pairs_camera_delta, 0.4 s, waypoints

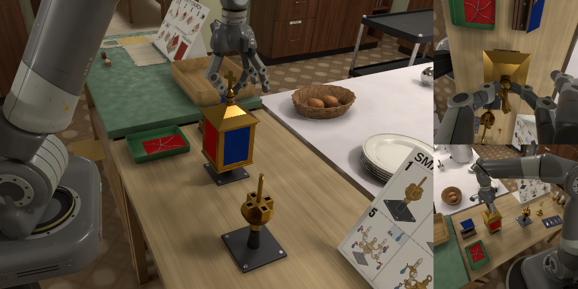R 36 -151 956, -3 83 56, 89 -24 39, 15, tips 0 -21 175, 30 96 176, 0 17 177, -30 96 176. Camera 1456, 2 -83 -56

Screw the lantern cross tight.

position x=+0 y=+1 z=-2 rotation rx=-1.0 ry=+39.4 rz=+26.7 grip=-15 thumb thumb_x=+0 thumb_y=+28 thumb_z=-14 index index_x=+0 index_y=+0 index_z=+0 middle middle_x=+0 middle_y=-43 middle_z=-25 ring ring_x=+0 ring_y=+0 ring_z=+0
